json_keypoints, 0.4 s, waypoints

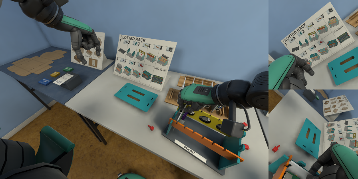R 424 -2 950, 17 3 -98, 26 96 8, 0, tips 15 40 124, 16 53 126, 6 45 63, -10 43 56, -22 42 51. L 376 358 1125, -1 0 -100, -100 1 1, 36, tips 15 -12 125, 15 -82 125, 6 -44 74, -10 -40 66, -21 -39 59. Base. Head 28 37. Camera 137 41 1288, 62 37 -69, 46 -88 -6
{"right": {"points": [403.0, -6.6, 1067.6, 421.0, -12.0, 948.7, 426.2, 7.2, 950.3], "thumb": [15.0, 40.5, 124.0], "index": [16.3, 53.4, 125.6], "middle": [6.5, 44.7, 63.2], "ring": [-9.9, 43.1, 55.7], "little": [-21.9, 42.2, 51.0]}, "left": {"points": [376.4, 358.1, 1245.2, 347.9, 358.2, 1125.3, 403.6, 357.9, 1125.0], "thumb": [15.3, -11.9, 124.6], "index": [15.1, -81.6, 125.4], "middle": [6.2, -43.7, 74.1], "ring": [-9.8, -40.1, 65.8], "little": [-21.1, -39.5, 59.3]}, "base": [0.0, 0.0, 0.000], "head": [0.486, 0.642]}

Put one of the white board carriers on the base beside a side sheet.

{"right": {"points": [402.2, -7.0, 1055.2, 420.5, -12.4, 936.3, 425.7, 6.9, 937.9], "thumb": [16.2, 51.4, 119.9], "index": [18.3, 42.1, 121.4], "middle": [6.4, 44.2, 63.2], "ring": [-10.1, 43.4, 55.5], "little": [-21.5, 42.2, 51.2]}, "left": {"points": [376.1, 358.2, 1245.2, 347.6, 358.2, 1125.4, 403.4, 357.9, 1125.1], "thumb": [15.4, -12.0, 124.6], "index": [15.1, -81.5, 125.3], "middle": [6.2, -43.7, 74.2], "ring": [-9.9, -40.0, 65.8], "little": [-20.8, -39.5, 59.4]}}
